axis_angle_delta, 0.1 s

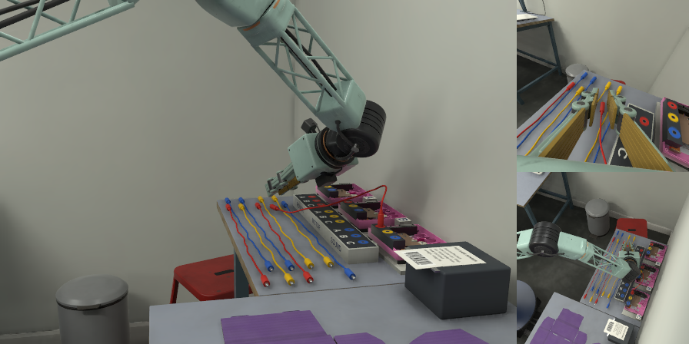R 842 595 65, -30 80 -52, 94 35 -1, 21. Base. Camera 550 -659 385, 19 96 -21, 98 -19 0

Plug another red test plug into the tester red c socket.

position: 0.0 0.3 -0.4; rotation: 0.71 -0.14 -0.69 2.0
base: 0.0 0.0 0.0
